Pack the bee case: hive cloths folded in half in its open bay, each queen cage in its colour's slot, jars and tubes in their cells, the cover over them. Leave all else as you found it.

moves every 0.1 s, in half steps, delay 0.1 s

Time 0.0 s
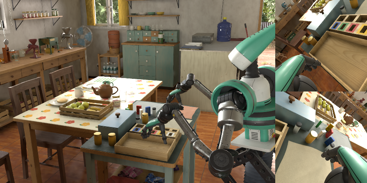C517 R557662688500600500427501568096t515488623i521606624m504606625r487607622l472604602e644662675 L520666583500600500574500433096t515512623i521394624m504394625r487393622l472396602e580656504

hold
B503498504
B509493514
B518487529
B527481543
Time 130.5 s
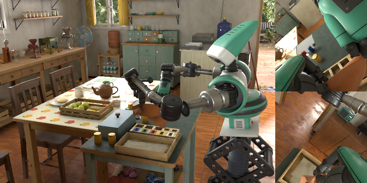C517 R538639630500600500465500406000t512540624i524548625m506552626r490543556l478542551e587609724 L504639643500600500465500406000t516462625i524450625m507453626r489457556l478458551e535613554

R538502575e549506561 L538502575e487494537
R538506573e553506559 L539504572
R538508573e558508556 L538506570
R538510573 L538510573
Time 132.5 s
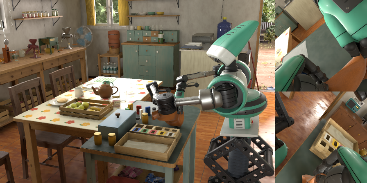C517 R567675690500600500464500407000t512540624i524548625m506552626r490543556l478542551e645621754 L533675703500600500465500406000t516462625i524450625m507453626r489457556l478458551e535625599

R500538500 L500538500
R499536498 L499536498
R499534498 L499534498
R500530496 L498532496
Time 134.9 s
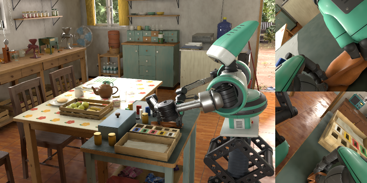C517 R566693687500600500465500407001t514539624i524555625m506556625r490541562l479540557e642628752 L531693700500600500465500406001t516461624i524445625m506446625r490459563l479461558e537633597

Rt501496501i499505500r500500502l500500502 Lm500496500r500500502l500500502
Rt500499500i500501500m500501500 Li500499500m500499500
Rt500497500i500502501m501503501r500500502 Lt500503500i500497500m500498500r500500502
Rr500500502l501500501 L500500500i500498500
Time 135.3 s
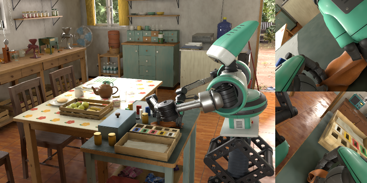C517 R566693687500600500465500407008t515536624i523559625m506558625r490541564l478540558e642628752 L531693700500600500465500406008t515464624i524442625m506441625r490459564l478461559e537633597

R500500500t500496500i500502500m500503500 Lt500504500i500497500m500497500r500501501
Rt500496500i500504500m500504500r500499501 L500502500t500505500i500496500m500496500r500501501
R500502500l500499501
hold
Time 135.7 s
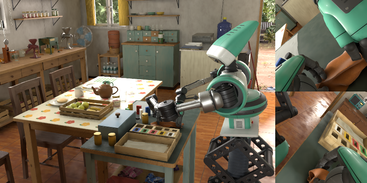C517 R565693687500600500465500407017t515531624i523563625m506563625r490540566l479539559e642628752 L531693700500600500465500406017t515469624i524437625m506437625r490460566l478461560e537634597

Rt500497500i500502500m500502500 Lt500503500i500497500m500497500
Rt500496500i500504500m500504500 Lt500504500i500496500m500496500
hold
hold
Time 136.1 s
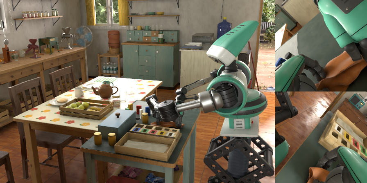C517 R565693687500600500465500407024t515527624i523567625m506567625r490540566l479539560e642628752 L531693700500600500465500406025t515473624i524434625m506433625r490460566l478461560e537634597

Rt500498500i500502500m500502500 Lt500503500i500497500m500497500
Rt500496500i500504500m500504500 Lt500504500i500496500m500496500
hold
hold
